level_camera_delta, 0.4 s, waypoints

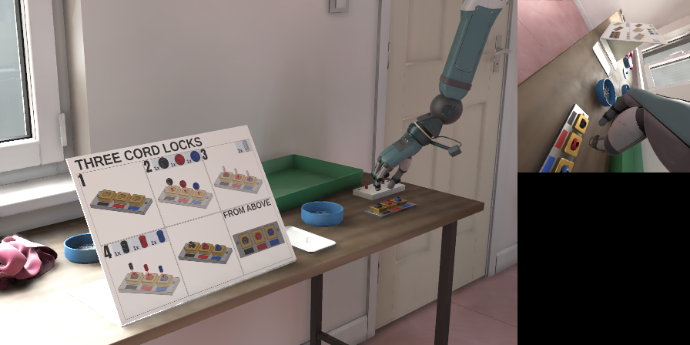R 311 492 1667, -18 91 38, -90 0 -44, 11, tips 15 28 125, 15 66 126, 6 43 74. Base. Camera 563, 0 27 96, 100 0 0

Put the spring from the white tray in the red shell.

R500500500500500500516t499483502i499519502m500500500 B500500499
